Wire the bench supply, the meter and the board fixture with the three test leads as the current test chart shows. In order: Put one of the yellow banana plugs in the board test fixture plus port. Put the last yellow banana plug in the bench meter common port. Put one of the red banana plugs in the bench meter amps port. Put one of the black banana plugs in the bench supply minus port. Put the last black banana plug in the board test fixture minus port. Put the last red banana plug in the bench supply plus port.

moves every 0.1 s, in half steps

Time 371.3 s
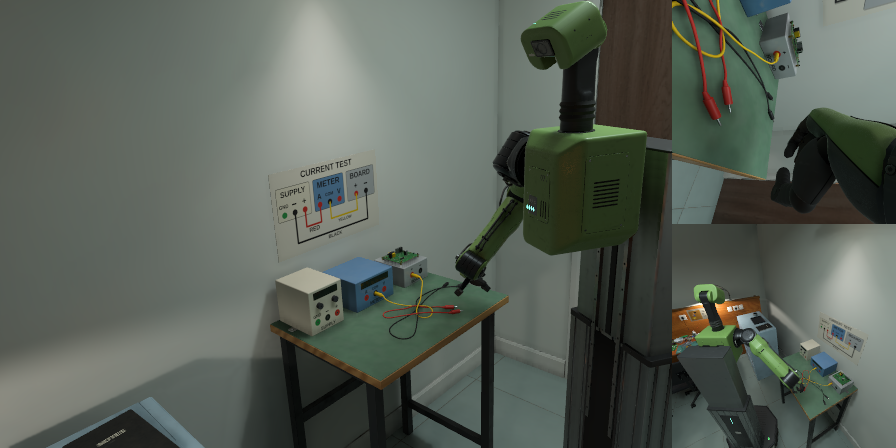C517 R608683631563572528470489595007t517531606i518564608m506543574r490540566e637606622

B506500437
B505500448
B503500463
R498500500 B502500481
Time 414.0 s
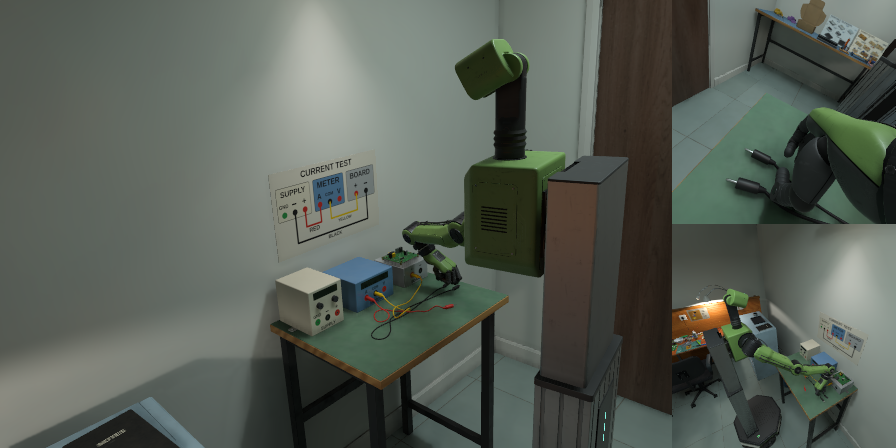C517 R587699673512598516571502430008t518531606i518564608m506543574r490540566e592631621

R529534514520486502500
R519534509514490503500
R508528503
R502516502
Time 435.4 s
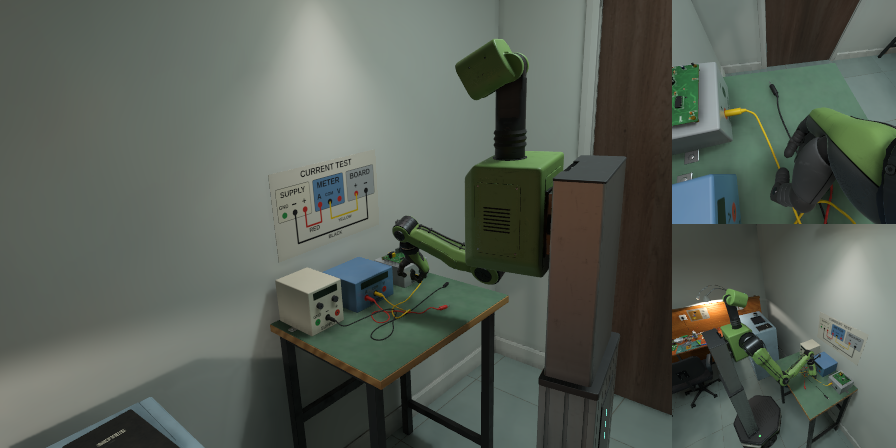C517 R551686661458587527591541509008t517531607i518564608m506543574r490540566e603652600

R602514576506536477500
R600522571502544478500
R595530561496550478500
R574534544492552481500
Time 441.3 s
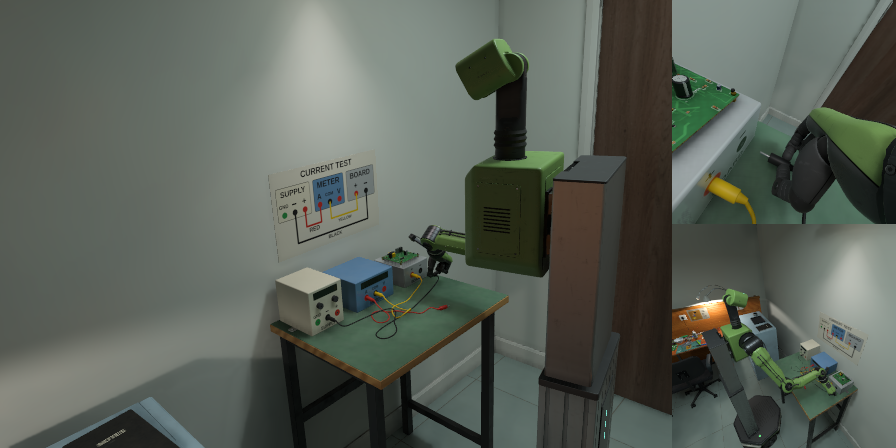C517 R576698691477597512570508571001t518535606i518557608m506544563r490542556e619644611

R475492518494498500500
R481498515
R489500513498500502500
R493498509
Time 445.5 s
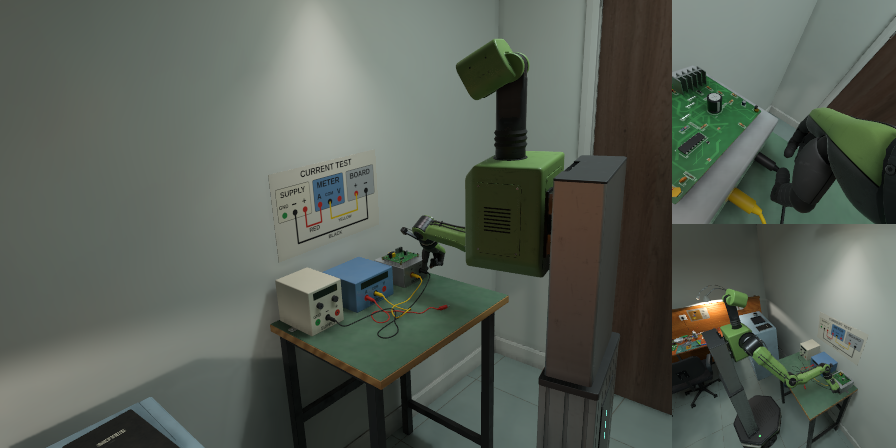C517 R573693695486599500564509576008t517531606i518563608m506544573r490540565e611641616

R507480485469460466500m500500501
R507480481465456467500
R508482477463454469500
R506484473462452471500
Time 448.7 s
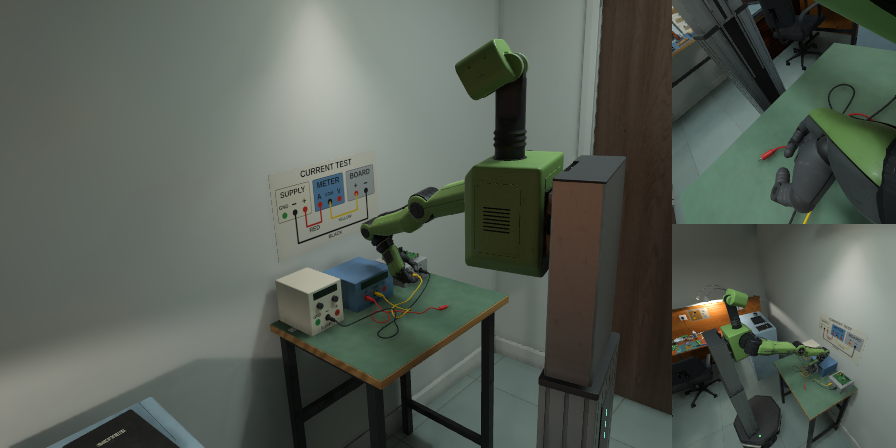C517 R557680652576564513484537409008t517531606i518563608m506544574r490540566e561609620

R491496489487484507500
R496498494
hold
R500500500500500500500
hold
R500498500
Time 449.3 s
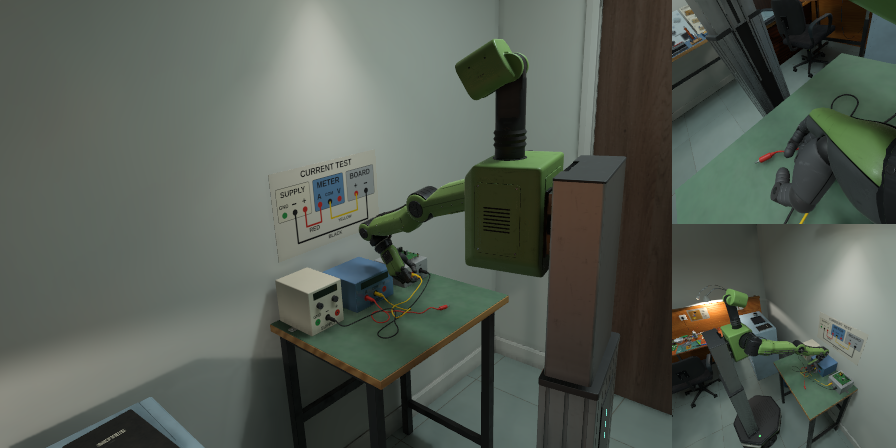C517 R556679651573567513488533406008t517531606i518563608m506544574r490540566e560608620

R500490498e500492500
R500476500e500476500
R500460500e500460500
R502448498e498446502
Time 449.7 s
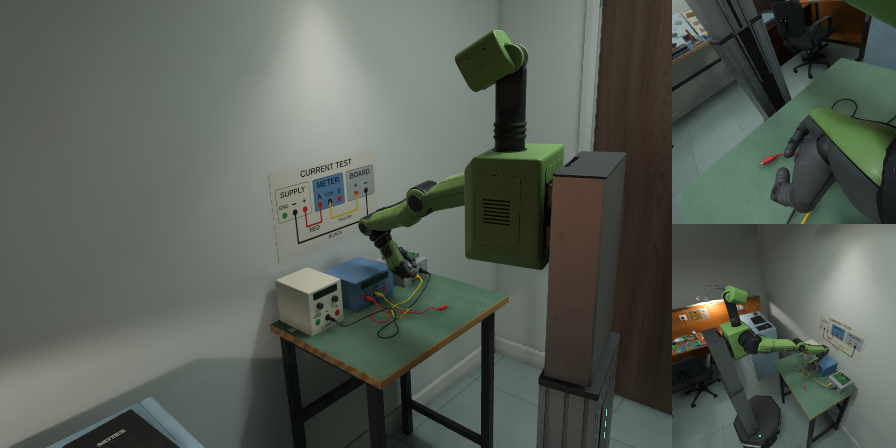C517 R556673651573566513487533406008t517531606i518563608m506544574r490540566e560604620

R500442498e498440504
R500446498e498444502
R500448500e500450502
R502452500e500454500
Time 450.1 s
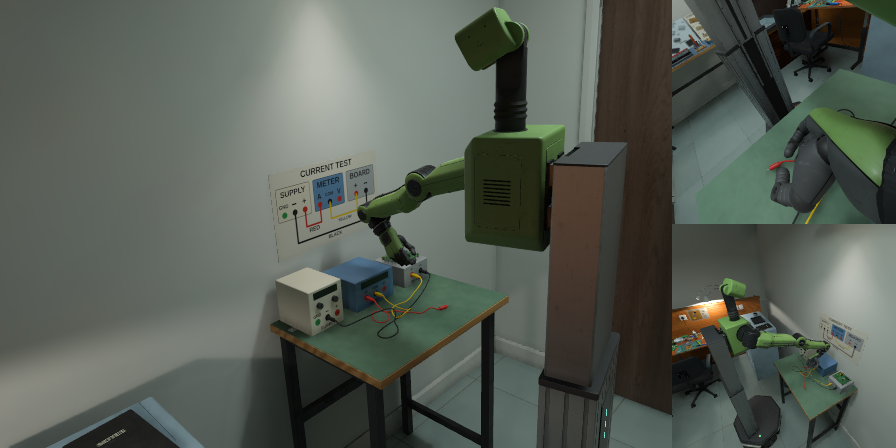C517 R555662651574567513487532406008t517531606i518563608m506544574r490540566e560592620

R502460498e502462498
R502476498e502478496
hold
hold
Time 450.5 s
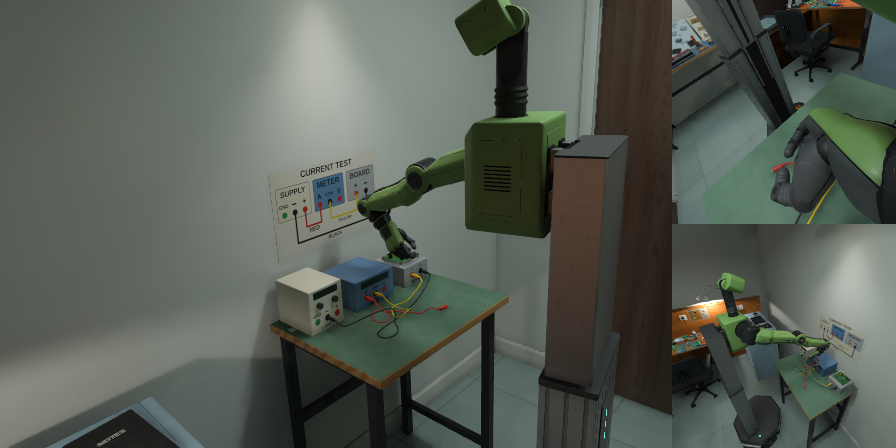C517 R556658651573566514487533406008t517531606i518563608m506544574r490540566e560587620

hold
hold
hold
R500524498500494504500
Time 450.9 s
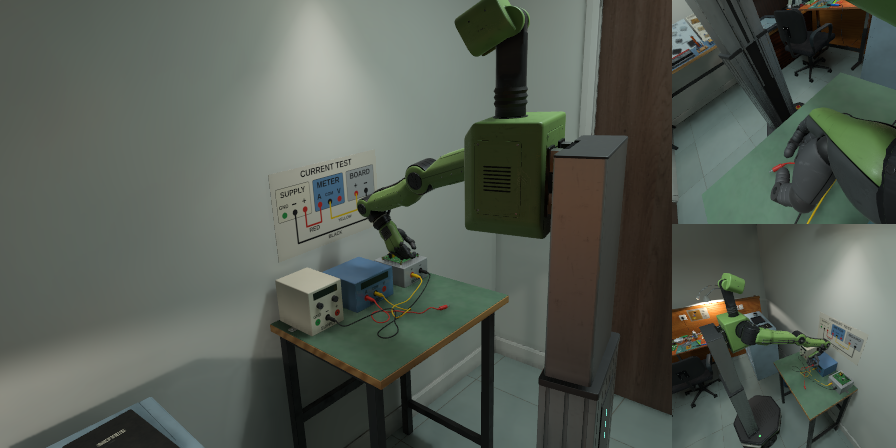C517 R556658651573567514488533406008t517531606i518563608m506544574r490540566e560587620

R502550496501484508500
R511580485493472511500
R522594472485464513500
R533600457473456514500
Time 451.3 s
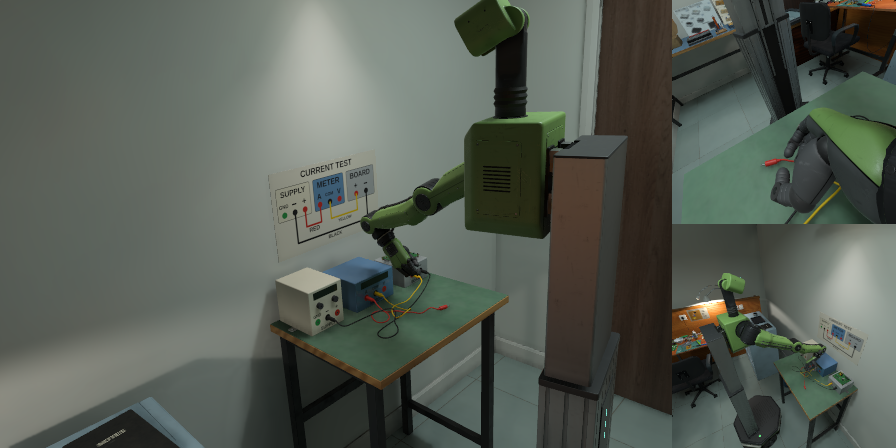C517 R558675647564574523505526403008t517531606i518563608m506544574r490540566e564602614

R540596447465452515500
R540582447463454513500
R534568453465460513500
R526550468471466512500
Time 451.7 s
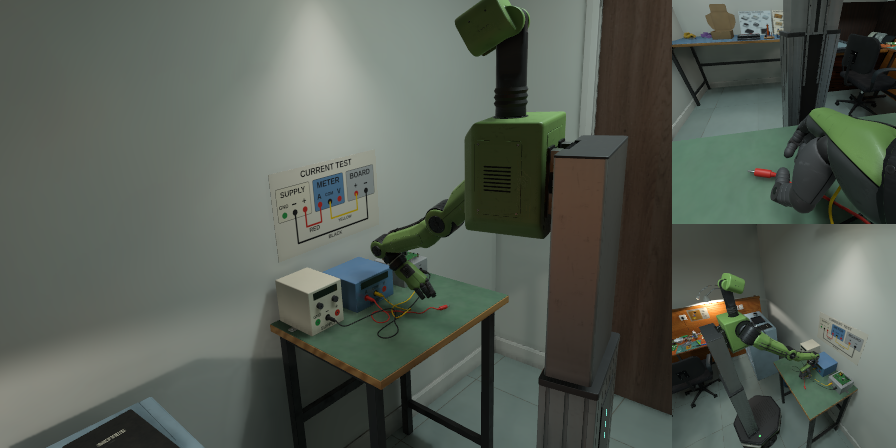C517 R565692637549585520534503406008t517531606i518563608m506544574r490540566e571616606

R517536481477472512500
R509522491483478511500
R506512498489484509500
R502504500
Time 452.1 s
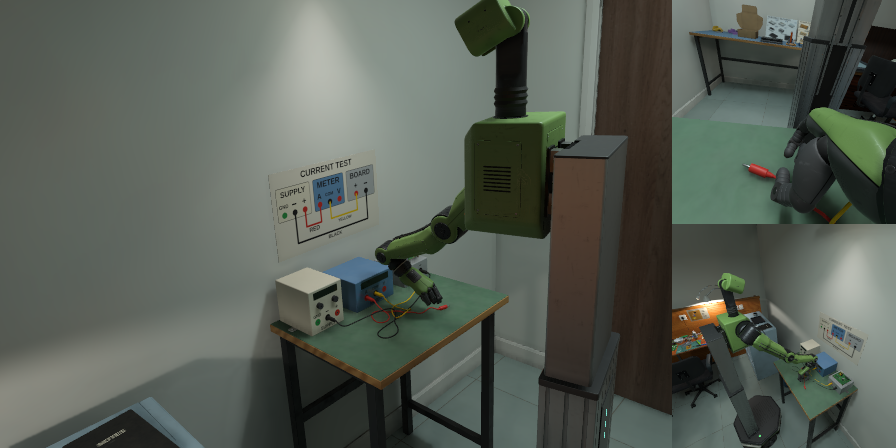C517 R567696635540590517547496412008t517531606i518563608m506544574r490540566e575620603

hold
R498500500500500500500
hold
hold
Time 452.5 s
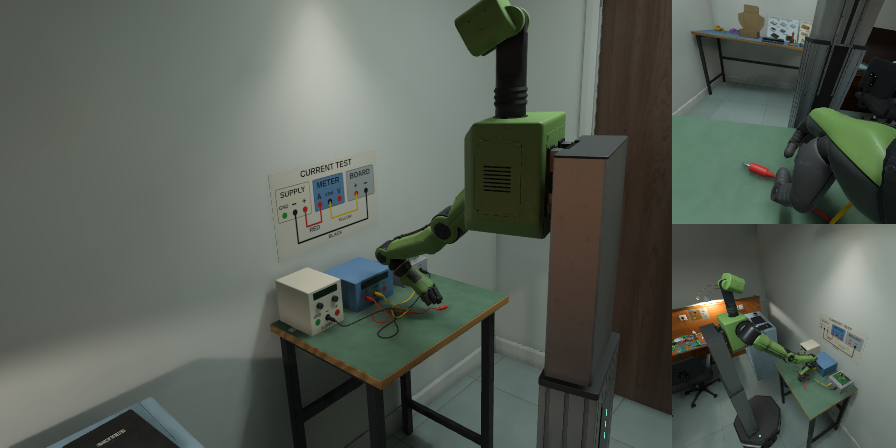C517 R567696635540590517547496412008t517531606i518563608m506544574r490540566e575620603

R514510505504498504500
R527524512509494507500
R535534513511494507500
R529536514509494507500
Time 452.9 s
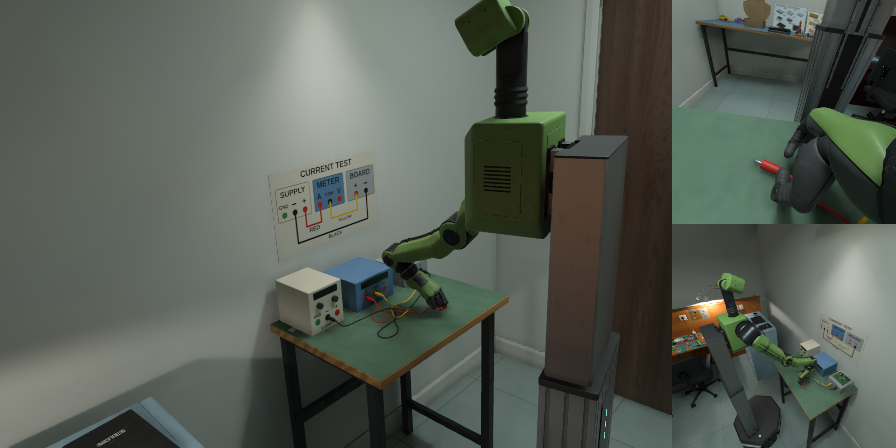C517 R572701637535591523550502413008t517531606i518563608m506544574r490540566e580624601

R519534509504496506500
R508526503502498504500
R500514502
R500506500
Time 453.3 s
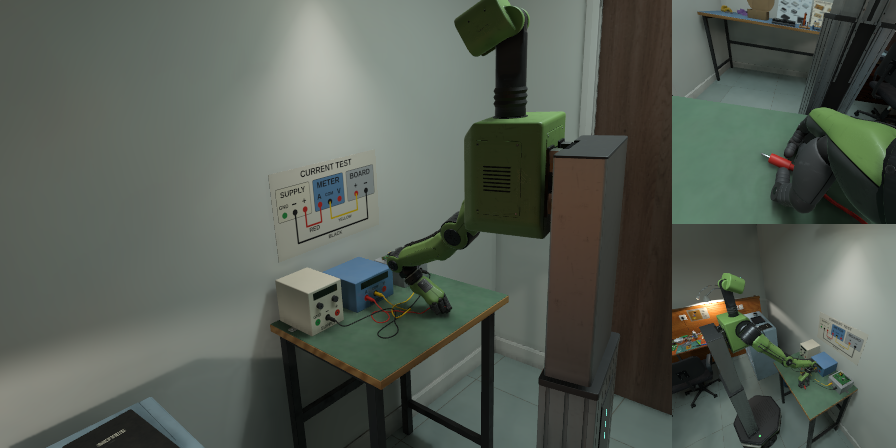C517 R574706638533591525551505414008t517531606i518563608m506544574r490540566e581624601

hold
hold
Rt500505500i500495500
hold
Ri500495500
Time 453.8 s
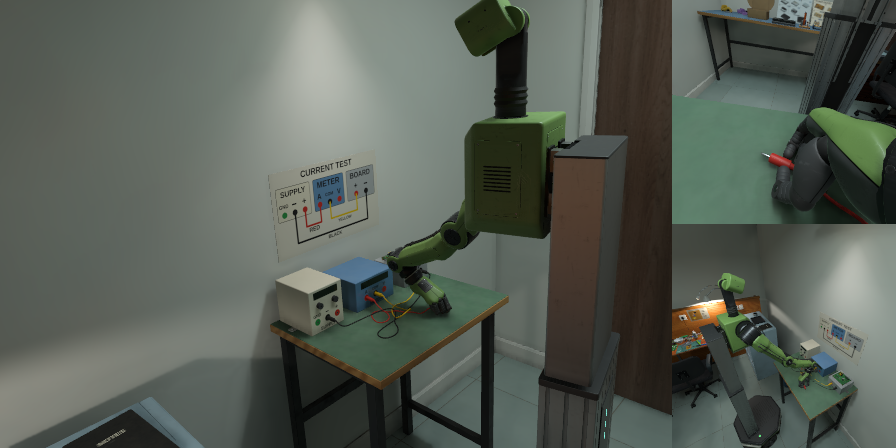C517 R574706638533591525551505414003t517534606i518560608m506544574r490540566e581624601

Rt500499500i500497500
Rt501500499i501496498m500500499r500500499
Rt501505497i501493496m500500497r500500497
Rt501509495i502492495
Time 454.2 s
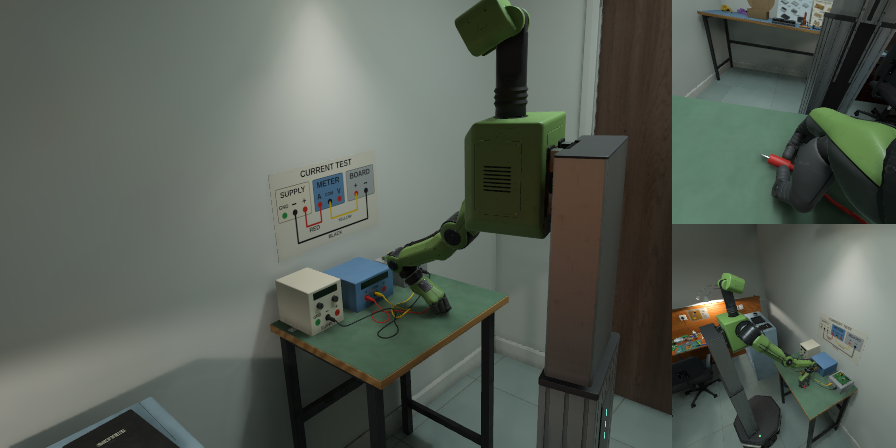C517 R574706638533591525551505414001t518534606i518557607m506544573r490540565e581624601

Rm500500497r500500497
Rt501510496i502491496m500500497r500500497
Rm500500497
R498490500m500500497r500500497
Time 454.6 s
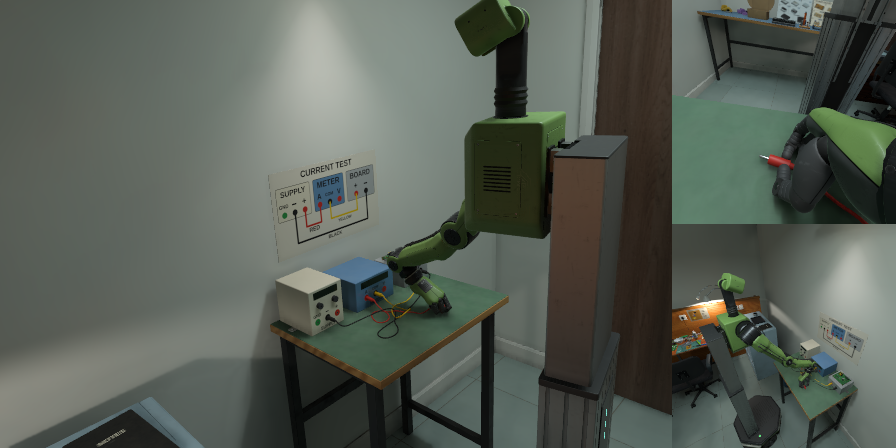C517 R574706638533591525551505414000t518535606i520557608m506544569r490540561e581624601

R496476498500500498500t501510495m500500497
R494468496504506494500m500500497r500501497
R492470499511518491500
R488472499521532486500m500501497r500501498
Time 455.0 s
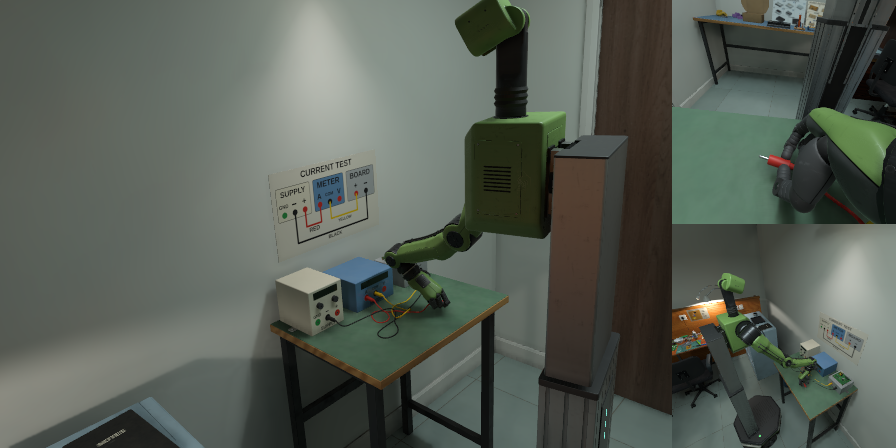C517 R573701638537589526547506412000t517535606i520556608m506544565r490541558e582626600

R482472499529542482500
R476470498533548479500
R472470498535550479500r500501499
R468470498537550481500
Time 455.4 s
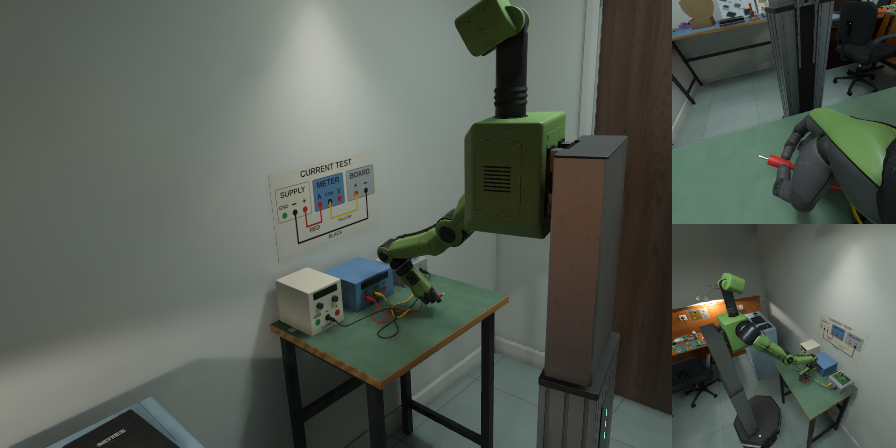C517 R569694638557577529518522404001t517535606i520557608m506545563r490542556e577622602

R462468497539550483500
R457470493539550485500
R455472491539550487500
R453474490539550489500
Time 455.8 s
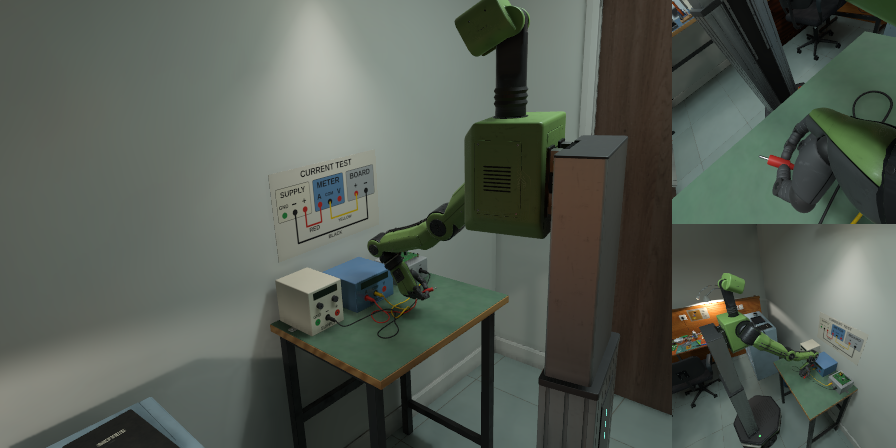C517 R561688636575562524489547413001t517535606i520557608m506545563r490543556e571618603

R451476490539550491500
R449480486540552493500
R449484484540552493500
R448488482538554495500
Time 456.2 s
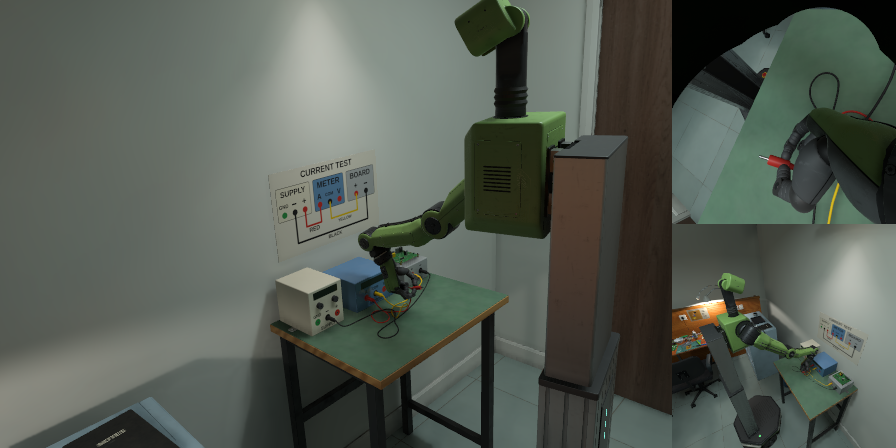C517 R552683633585552510465570438001t517535606i520557608m506545563r490543556e567616602

R448490482538554497500
R448492480536554499500t502510494
R448496478534556501500
R446498478532556502500
